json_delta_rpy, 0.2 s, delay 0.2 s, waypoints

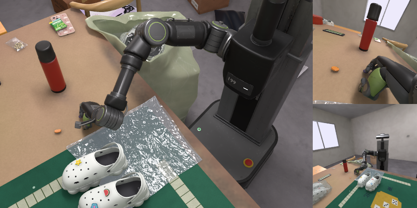R 558 -363 12, 33 -30 -90, -56 -83 7, 12, tips 18 31 98, 21 70 97, 6 50 70, -12 46 63, -26 44 58. Camera 878 260 982, -46 -39 -80, -65 76 1

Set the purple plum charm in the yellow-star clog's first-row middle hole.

{"arm": {"position": {"x": -15.9, "y": -5.8, "z": 4.0}, "grip": 0.14, "thumb": {"thumb_x": -0.1, "thumb_y": 0.1, "thumb_z": 0.1}, "index": {"index_x": 0.3, "index_y": 0.6, "index_z": 0.5}, "middle": {"middle_x": 0.0, "middle_y": 0.0, "middle_z": -0.1}, "ring": {"ring_x": 0.0, "ring_y": 0.0, "ring_z": -0.1}, "little": {"little_x": 0.0, "little_y": -0.1, "little_z": 0.0}}}
